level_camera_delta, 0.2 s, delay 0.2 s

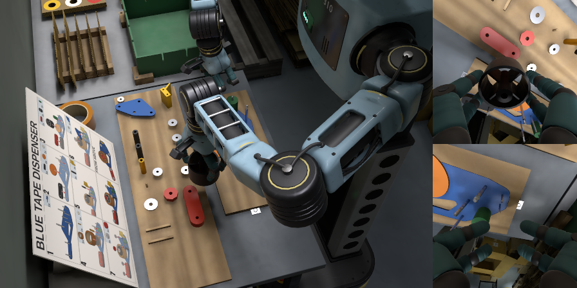R 1 970 959, 16 98 10, -50 0 87, 36, tips 19 -26 110, 19 26 110, -19 25 110, -19 -25 110. L -38 928 659, 0 100 0, -75 0 66, 58, tips 19 36 130, 19 -38 131, -19 -38 131, -19 37 131. Base. Camera 1063, -1 79 61, 100 1 0

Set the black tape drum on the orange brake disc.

R451488521493500512499t500499501i500500500m500500500r500500500 L543476619501513500485t500480496i500533492m500533492r500469492 B500500500
